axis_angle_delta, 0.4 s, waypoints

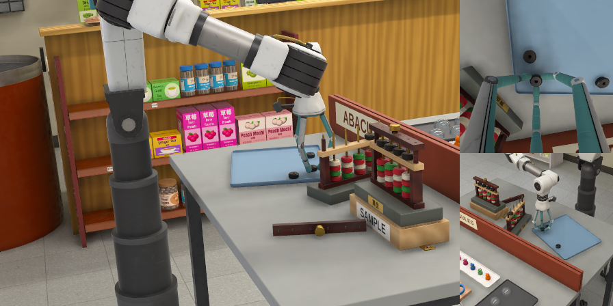R 476 26 877, 0 0 -100, 67 74 0, 24, tips 0 -19 199, 15 9 200, -16 9 199. Base. Camera -75 -1769 1468, 18 95 -28, 98 -20 -8

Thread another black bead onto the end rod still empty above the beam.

position: 0.2 -3.6 9.4; gripper: 0.7; thumb: 0.0 1.5 -0.5; index: -1.8 -1.1 -0.7; middle: 1.7 -1.0 -0.7
base: 0.0 0.0 0.0
